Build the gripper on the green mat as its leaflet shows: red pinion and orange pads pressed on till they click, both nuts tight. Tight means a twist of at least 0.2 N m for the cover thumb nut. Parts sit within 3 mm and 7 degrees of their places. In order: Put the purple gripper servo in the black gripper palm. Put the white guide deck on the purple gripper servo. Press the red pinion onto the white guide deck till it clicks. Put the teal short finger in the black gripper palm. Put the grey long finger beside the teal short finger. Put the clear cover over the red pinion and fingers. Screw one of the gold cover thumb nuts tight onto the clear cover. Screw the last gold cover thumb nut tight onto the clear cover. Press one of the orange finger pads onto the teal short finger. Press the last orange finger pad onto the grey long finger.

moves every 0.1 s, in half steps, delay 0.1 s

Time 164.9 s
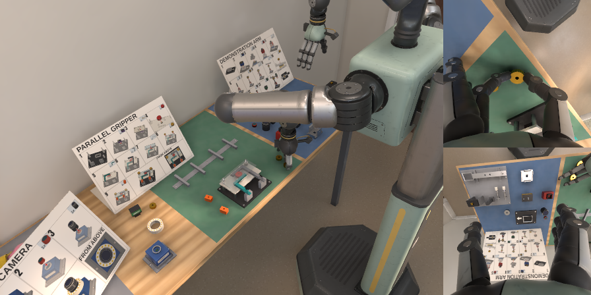C543 R584694583501600500431500428126t500425645i523574647m500574647r477574647e655601597 L549774513500600500503500400018t500519644i523409638m500483646r477411640e498669473

L498480497i500504503m500540475r500507504
L489464493500496500500i500502501r500507503
L462458483500482500500i500500499
L436458471500468500500
L420456464500462500500
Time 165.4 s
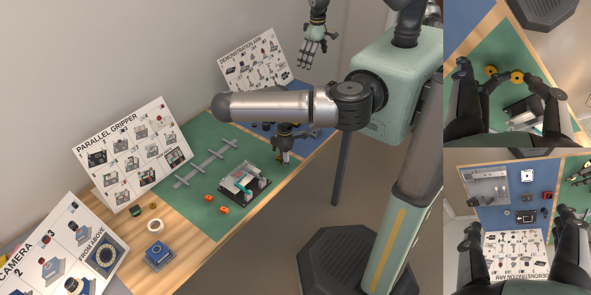C543 R584694584501600499431500428126t500425645i523574647m500574647r477574647e655601597 L543766511500600500512500401018t500519644i523416643m500483646r477421644e495665468

L414456461500458500500e477460404
L414456461500456500500e486462406
L414460461500458500500e494470413
L412472462500458500500e499478417
L409482461498456501500
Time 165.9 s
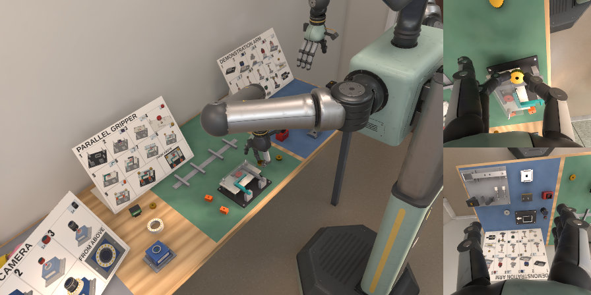C543 R584694583501600499431500428126t500425645i523574647m500574647r477574647e654601597 L519755500501600500550500413018t500519644i523417644m500483646r477422644e491655442

L408488460498454501500
L408492460500454500500
L414492461501458502500
L421492466499462503500
L437494473498468501500
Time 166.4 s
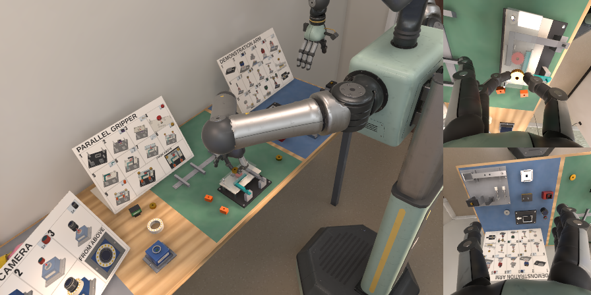C543 R584693583501600500431500428126t500425645i523574647m500574647r477574647e655601597 L491752488500600500583500445018t500519644i523417644m500483646r477422644e493653421

L454494478498476501500e503494489
L474496488498486501500e500492500
L485496495501492502500
hold
L501498497
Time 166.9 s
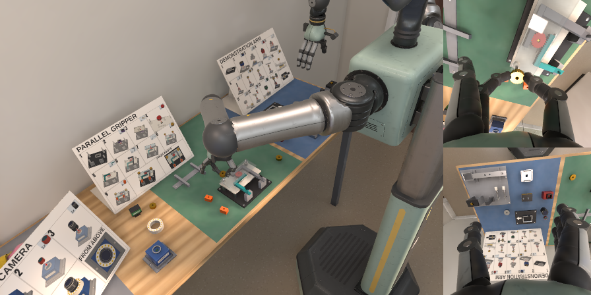C543 R584694583501600500431500428126t500425645i523574647m500574647r477574647e654601597 L483752485500600500590500456018t500519644i523417644m500483646r477422644e494652418

hold
hold
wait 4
L503510501
L503522501
L503522501
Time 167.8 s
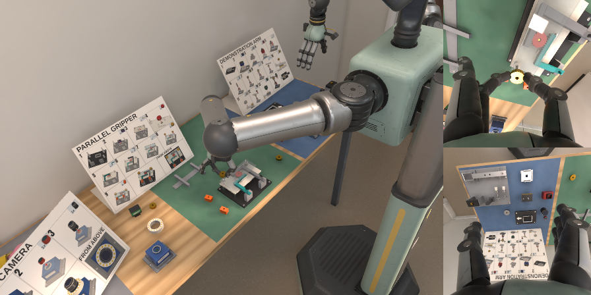C543 R584693583501600500431500428126t500425645i523574647m500574647r477574647e654601597 L484753485500600500590500456018t500519644i523417644m500483646r477422644e494653418

L503512501
L503504498
hold
hold
L503504501
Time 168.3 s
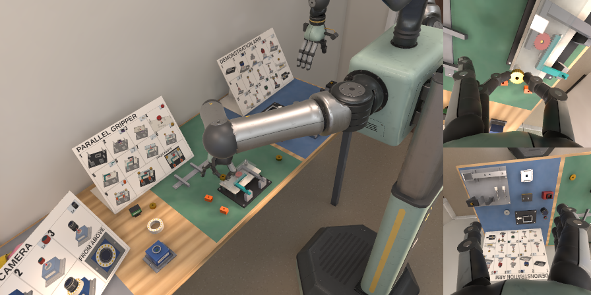C543 R584693583501600500431500428126t500425645i523574647m500574647r477574647e654601597 L483756485500600500590500456018t500519644i523417644m500483646r477422644e494654419

L503510501
hold
L503500498
hold
hold
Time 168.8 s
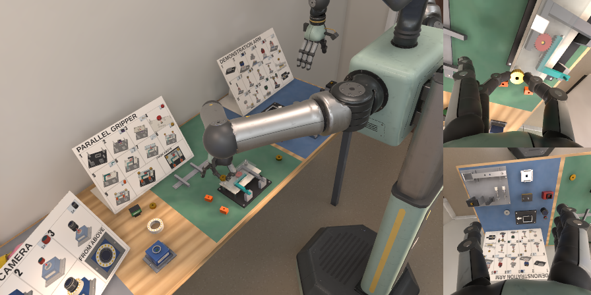C543 R584693583501600500431500428126t500425645i523574647m500574647r477574647e654601597 L483758486500600501590500456018t500519644i523417644m500483646r477422644e494655420

L503502498499546498500t500478490m500535481r500501501
L503502498499594498500t500482493m500530486
L503500498499612498500t500485494m500526488e497488511
L503500498500612500500t500486495m500523490
L503502498500614500500t500488496m500521492
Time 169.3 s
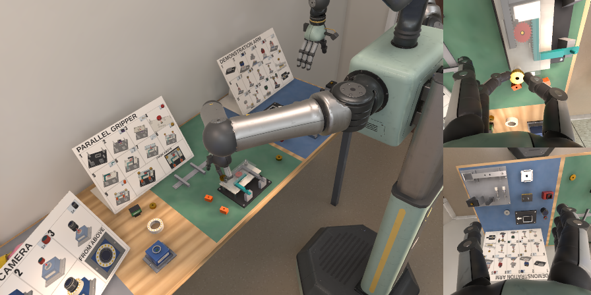C543 R584694583501600500431500428126t500425645i523574647m500574647r477574647e654601597 L484758486500600500544500410019t500520644i523417644m500483646r477423645e493653420

L503502498499614498500t500488496m500519492e495490508
L502502496499612498500t500489496m500518493
L502502496499614498500t500490497m500517494
L502502496500612500500m500516494e499490510
L501502497502612499500
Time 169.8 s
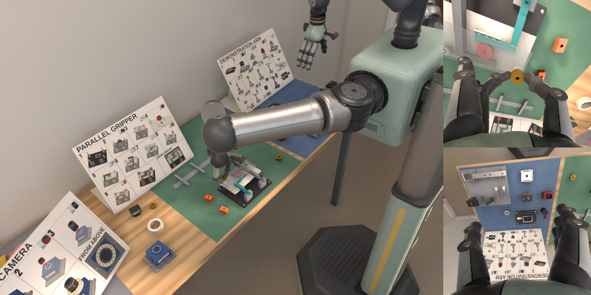C543 R584693583501600500431500428126t500425645i523574647m500574647r477574647e655601597 L484758485500600500443500418020t500520644i523417644m500483646r477423645e493651421

L501502497499612498500t500491497m500515495
L501502497500612500500e499504505
L501502497500614500500m500514495
L501502497500614500500
L499502498500612500500e499508503
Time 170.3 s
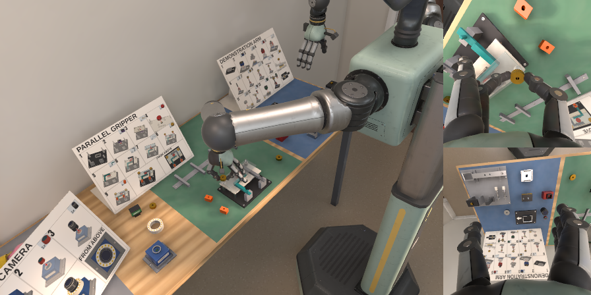C543 R584694583501600500431500428126t500425645i523574647m500574647r477574647e654601597 L483758485500600500402500521020t500520645i523417644m500483646r477423645e493649421

L499502498499612498500
L500502500499612498500
L500502500502612499500
L500502500502612499500e499504503
L500502500500614500500
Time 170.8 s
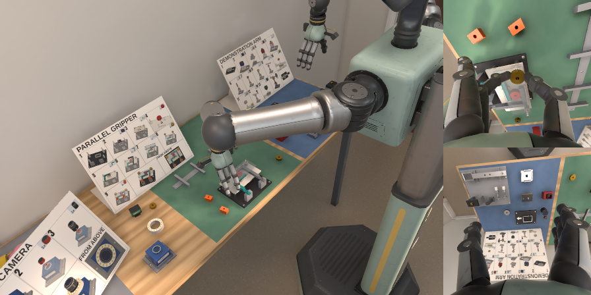C543 R584693583501600500431500428126t500425645i523574647m500574647r477574647e654601597 L483758485500600500460500592020t500520644i523417644m500483646r477423645e493650422

L500502500500614500500
L503502501500612500500
L503502501500612500500e499506505
L503502501501614497500t500493498i500496497m500511497
L503502501501614497500t500498499i500498499m500504499
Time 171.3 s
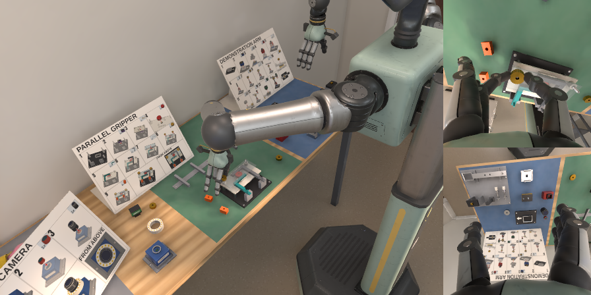C543 R584693583501600500431500428126t500425645i523574647m500574647r477574647e654601597 L483758485500600500561500579020t500520644i523417644m500483646r477423645e493650422

L503502501500604500500t500501500i500499500m500500501
L503502501500564500500m500499500
Lt500501500
L502498499500504500500t500501500m500500499
Lt500504500i500497498m500497499r500495498
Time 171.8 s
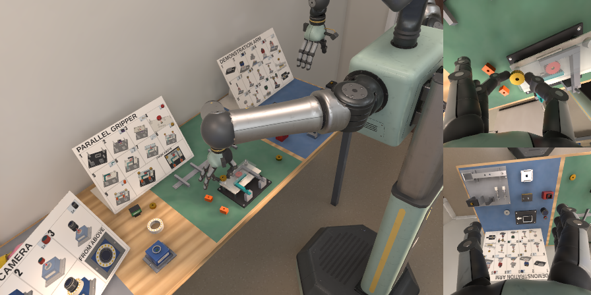C543 R584693583501600500431500428126t500425645i523574647m500574647r477574647e654601597 L483759486500600500595500530024t500522645i523416643m500480647r477423645e493649423

Lt500505500m500495499
Lt500504500m500496500
L502498499500492500500t500501500i500491494r500489493
L503494498501450502500i500489492r500485490
L505492497501406502500i500487490r500484489e501502490
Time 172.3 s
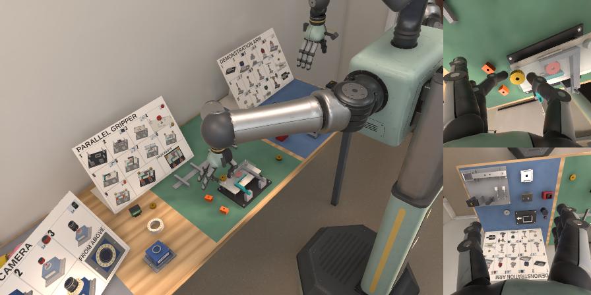C543 R584693583501600500431500428126t500425645i523574647m500574647r477574647e655601597 L483758485500600500589500545032t500526645i523408638m500476646r477411639e493650422

L503494498501386502500e500506493
L502496499501384502500i500494495r500493494
L502498499500382500500i500496497
Re496500500 L504498500500382500500r500497498e499506503
L504500500498384501500
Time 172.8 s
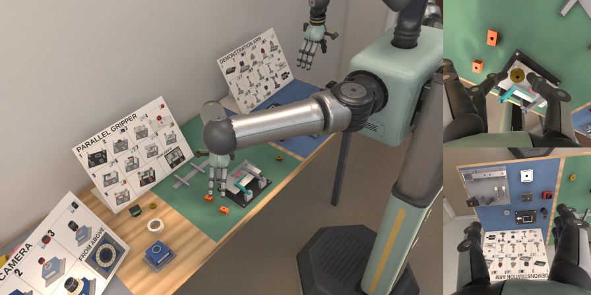C543 R584693583501600500431500428126t500425645i523574647m500574647r477574647e655601597 L483758485500600501511499599032t500526645i523398629m500476646r477399630e493652420

L503498501498382501500
L502498499500382500500
L502498499501382502500i500499499e501508497
L502498499499382503500
L503498501500382500500
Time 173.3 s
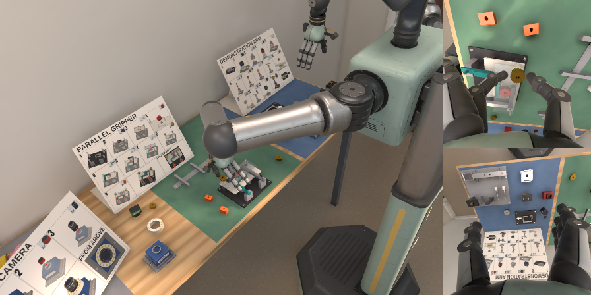C543 R584693583501600500431500428126t500425645i523574647m500574647r477574647e654601597 L483758485500600501415499553032t500526645i523398630m500476646r477398630e494654419

L503498501500382500500
L502498499500382500500e500504500
L502498499500382500500
L502498499498382501500
L502498499498382501500
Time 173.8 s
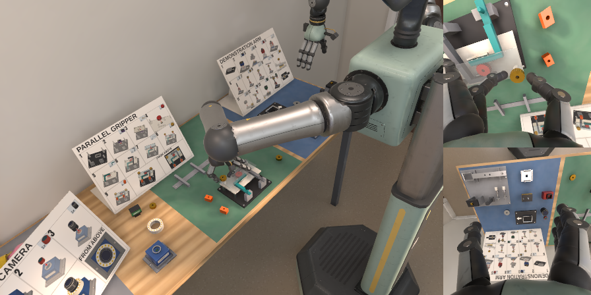C543 R584693583501600500431500428126t500425645i523574647m500574647r477574647e654601597 L483758485500600500423500436032t500526645i523399630m500476646r477398630e494657418

L501498502501384502500e499504503
L502498499501384502500
L503498501500384500500
L504498500500382500500
L503498498500382500500e499504503
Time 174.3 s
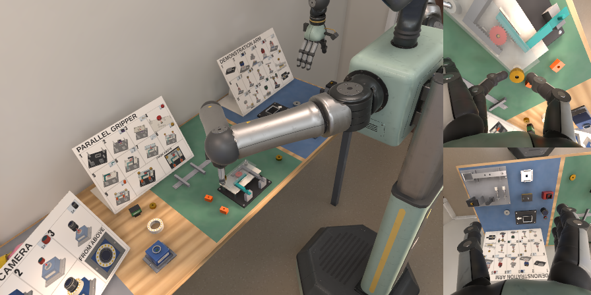C543 R584693583501600500431500428126t500425645i523574647m500574647r477574647e654601597 L483758485500600500524500403032t500526645i523399630m500476646r477398630e494659418

L502498499500384500500
L501498502500384500500t500499500m500501500
L503500501498382501500t500496500m500505500
L503502498498390501500
L504502500501434502500t500496500m500505500
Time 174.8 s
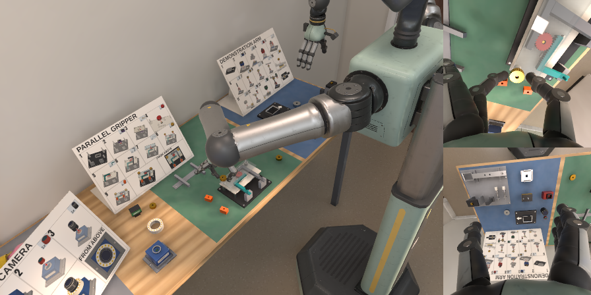C543 R584693583501600500431500428126t500425645i523574647m500574647r477574647e655601597 L483758485500600500597500477027t500523645i523399630m500479647r477398630e494661418

L503500501501484502500t500498500m500501500
L503498501500546500500t500494498i500500499m500511496r500501501e497490507
L502498499500596500500t500486495i500503502m500523490r500504503
L503498501500614500500t500480491i500505504m500532484r500507506
L504498500500616500500i500506504r500506505
